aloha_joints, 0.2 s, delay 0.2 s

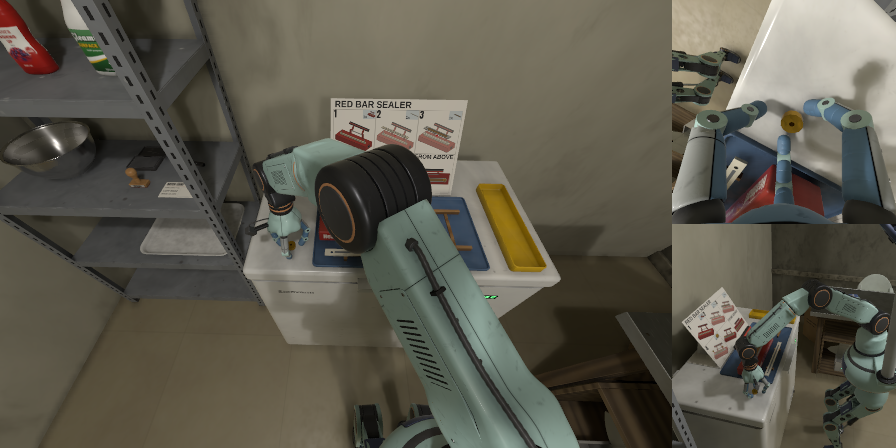R joints -34 49 71 -2 59 34, 468 344 22, -12 -2 -99, 99 2 -12, 49, tips 0 -31 147, 29 17 147, -29 17 147. Torso joints 272. Base. Head 0 52. Camera 48 210 665, 62 0 -79, 0 -100 0
[-0.591, 0.851, 1.245, -0.032, 1.037, 0.591, 0.35, 0.000, -0.031, 0.147, 0.029, 0.017, 0.147, -0.029, 0.017, 0.147, 0.272, 0.000, 0.000, 0.000, 0.000, 0.906]

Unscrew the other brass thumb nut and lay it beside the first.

[-0.592, 0.837, 1.246, -0.032, 1.049, 0.591, 0.37, 0.000, -0.034, 0.147, 0.030, 0.017, 0.147, -0.029, 0.016, 0.147, 0.272, 0.000, 0.000, 0.000, 0.000, 0.906]
